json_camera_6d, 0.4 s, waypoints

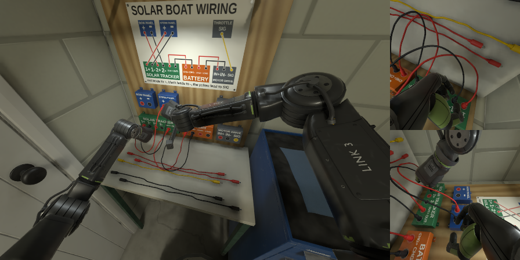R -86 -64 612, 22 0 97, -88 -43 20, 10, tips 18 29 106, 17 65 108, 6 44 74, -10 41 66, -22 39 59. L -299 12 718, -46 -28 84, -63 -56 -54, 11, tips 18 -29 106, 18 -65 108, 7 -44 74, -10 -40 66, -21 -39 59. Base. Head -2 39. Camera 583, 0 -77 -63
{"right": {"position": [-0.086, -0.064, 0.612], "rotation": [-0.424, 0.901, 0.094, -0.877, -0.435, 0.203], "gripper": 0.010, "thumb": [0.018, 0.029, 0.106], "index": [0.017, 0.065, 0.108], "middle": [0.006, 0.044, 0.074], "ring": [-0.010, 0.041, 0.066], "little": [-0.022, 0.039, 0.059]}, "left": {"position": [-0.299, 0.012, 0.718], "rotation": [-0.622, 0.778, -0.083, -0.631, -0.561, -0.536], "gripper": 0.011, "thumb": [0.018, -0.029, 0.106], "index": [0.018, -0.065, 0.108], "middle": [0.007, -0.044, 0.074], "ring": [-0.010, -0.040, 0.066], "little": [-0.021, -0.039, 0.059]}, "base": [0.000, 0.000, 0.000], "head": [-0.034, 0.682]}

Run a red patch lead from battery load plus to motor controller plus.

{"right": {"position": [-0.020, 0.010, 0.613], "rotation": [-0.556, 0.807, 0.198, -0.667, -0.575, 0.474], "gripper": 0.010, "thumb": [0.018, 0.029, 0.106], "index": [0.017, 0.065, 0.107], "middle": [0.006, 0.044, 0.074], "ring": [-0.010, 0.041, 0.065], "little": [-0.022, 0.039, 0.059]}, "left": {"position": [-0.334, 0.036, 0.686], "rotation": [-0.251, 0.968, -0.012, -0.725, -0.196, -0.660], "gripper": 0.011, "thumb": [0.019, -0.028, 0.107], "index": [0.018, -0.065, 0.107], "middle": [0.007, -0.044, 0.074], "ring": [-0.010, -0.040, 0.066], "little": [-0.021, -0.039, 0.059]}, "base": [0.000, 0.000, 0.000], "head": [-0.032, 0.681]}
